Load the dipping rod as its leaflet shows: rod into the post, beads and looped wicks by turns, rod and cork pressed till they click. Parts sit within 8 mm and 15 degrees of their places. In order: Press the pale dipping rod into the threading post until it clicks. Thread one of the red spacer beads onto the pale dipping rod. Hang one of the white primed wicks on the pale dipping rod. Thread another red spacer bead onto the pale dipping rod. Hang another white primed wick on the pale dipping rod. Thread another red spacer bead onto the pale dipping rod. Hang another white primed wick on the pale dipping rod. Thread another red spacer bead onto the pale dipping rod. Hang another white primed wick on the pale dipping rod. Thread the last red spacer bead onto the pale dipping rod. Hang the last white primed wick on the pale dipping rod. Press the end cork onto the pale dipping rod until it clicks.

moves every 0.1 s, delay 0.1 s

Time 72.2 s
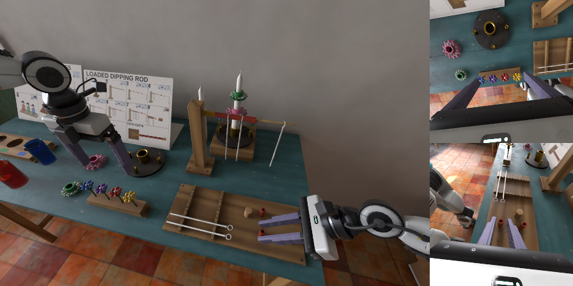C543 R533635296431571516522500597032e628561234 L425601326500600500598500479128e379510271

hold
R501500500500500500468
hold
R500500500
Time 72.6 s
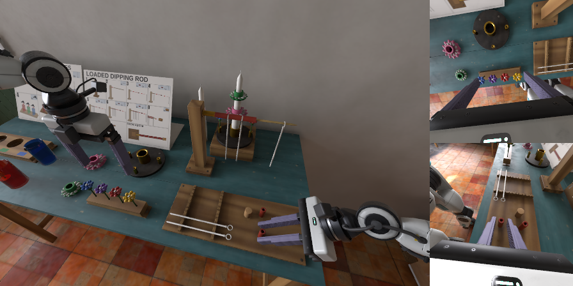C543 R533635296431571516522500597032e628562234 L425601326500600500598500479128e379510271

hold
hold
hold
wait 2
R500488500
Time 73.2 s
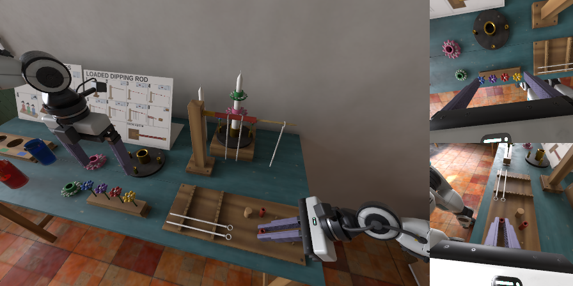C543 R533635296431571516522500597015e628562234 L425601326500600500598500479128e379510271

R500475501499501500500
R502464502494506502500
R505459504487513504500
R509460509477523506500
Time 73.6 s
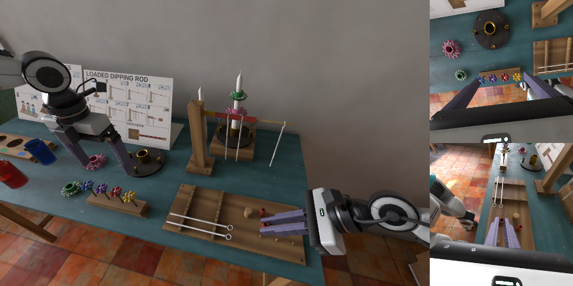C543 R533623296431571516529506595015e630558233 L425601326500600500598500479128e379510271

R513465514468532507500
R517472518464536508500e502483503
R520477521464537509500
R521480523464537509500
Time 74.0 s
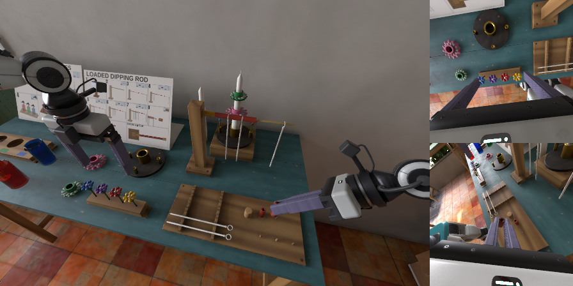C543 R540609303431571516565550558015e631551233 L425601326500600500598500479128e379510271

R522481524464537508500
R523481524465536508500
R523482524465537508500
R523482524464537508500
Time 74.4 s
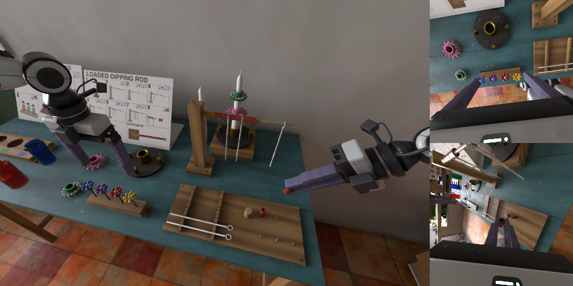C543 R550601313431570516568571483015e631546236 L425601326500600500598500479128e379510271

R523482524464537508500e496486512
R523482524464537508500e495484513 Le500501500
R523482524465537508500
R523482524465536508500
